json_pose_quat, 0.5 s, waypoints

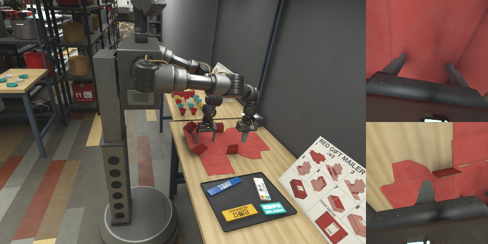R 624 -94 99, 0 0 -100, -100 -4 0, 0. L 436 49 15, 0 0 -100, -100 -5 0, 99. Base. Camera 77 -1100 787, 15 86 -48, 99 -14 6
{"right": {"position": [0.624, -0.094, 0.099], "rotation": [0.000, 0.723, -0.691, -0.001], "gripper": 0.000}, "left": {"position": [0.436, 0.049, 0.015], "rotation": [0.001, 0.723, -0.691, 0.001], "gripper": 0.099}, "base": [0.000, 0.000, 0.000]}

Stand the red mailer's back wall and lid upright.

{"right": {"position": [0.618, -0.094, 0.047], "rotation": [-0.002, 0.720, -0.694, 0.003]}, "left": {"position": [0.436, 0.049, 0.005], "rotation": [0.003, 0.719, -0.695, 0.000], "gripper": 0.100}}
